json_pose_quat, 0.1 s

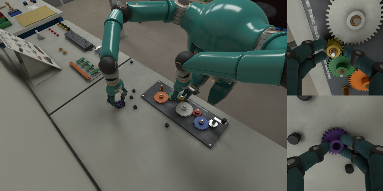R 617 -133 27, 5 1 -100, 99 12 5, 15, tips 0 -16 146, 12 16 147, -12 15 147. L 378 70 40, -6 1 -100, 99 -12 -6, 27, tips 0 22 146, 12 -22 147, -12 -21 147. Base. Camera 747 326 639, -32 -52 -79, -77 62 -10
{"right": {"position": [0.617, -0.133, 0.027], "rotation": [0.017, 0.665, 0.747, 0.020], "gripper": 0.015, "thumb": [0.000, -0.016, 0.146], "index": [0.012, 0.016, 0.147], "middle": [-0.012, 0.015, 0.147]}, "left": {"position": [0.378, 0.070, 0.040], "rotation": [0.023, -0.748, -0.663, 0.020], "gripper": 0.027, "thumb": [0.000, 0.022, 0.146], "index": [0.012, -0.022, 0.147], "middle": [-0.012, -0.021, 0.147]}, "base": [0.000, 0.000, 0.000]}

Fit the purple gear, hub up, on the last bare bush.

{"right": {"gripper": 0.000, "thumb": [0.000, -0.008, 0.143], "index": [0.012, 0.011, 0.145], "middle": [-0.012, 0.011, 0.145]}, "left": {"thumb": [0.000, 0.023, 0.146], "index": [0.012, -0.023, 0.147], "middle": [-0.012, -0.022, 0.147]}}
